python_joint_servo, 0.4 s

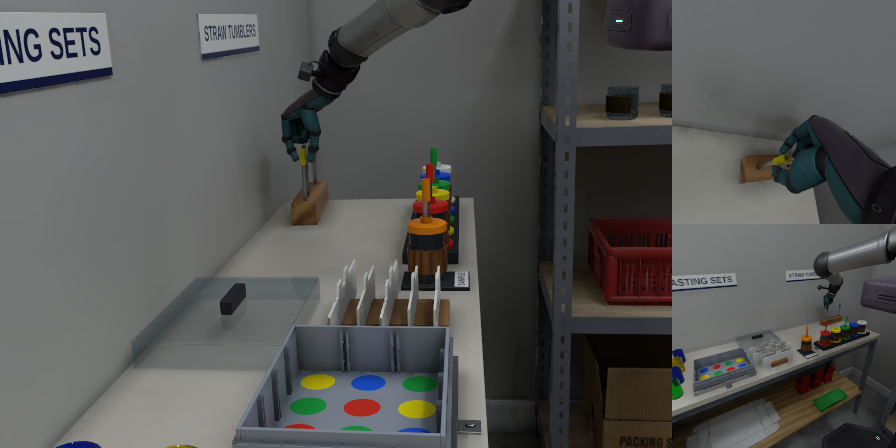R joints -13 102 -77 68 123 44 -45, 689 -238 137, 0 0 -100, 90 -44 0, 11, tips 15 28 124, 15 65 125, 6 44 75, -10 40 66, -21 39 59. Torso joints 898. Base. Camera 373 1251 385, 16 -95 -25, -99 -16 -5
arm.servo_j([-0.236, 1.775, -1.343, 1.188, 2.144, 0.762, -0.786])
arm.gripper.move(0.011)
arm.move_thumb(0.015, 0.028, 0.124)
arm.move_index(0.015, 0.065, 0.125)
arm.move_middle(0.006, 0.044, 0.075)
arm.move_ring(-0.010, 0.040, 0.066)
arm.move_little(-0.021, 0.039, 0.059)
torso.move(0.898)
base.move(0.000, 0.000, 0.000)

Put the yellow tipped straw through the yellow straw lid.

arm.servo_j([-0.238, 1.774, -1.342, 1.194, 2.147, 0.763, -0.790])
arm.gripper.move(0.002)
arm.move_thumb(0.015, 0.034, 0.124)
arm.move_index(0.015, 0.057, 0.125)
arm.move_ring(-0.010, 0.041, 0.065)
arm.move_little(-0.021, 0.040, 0.059)
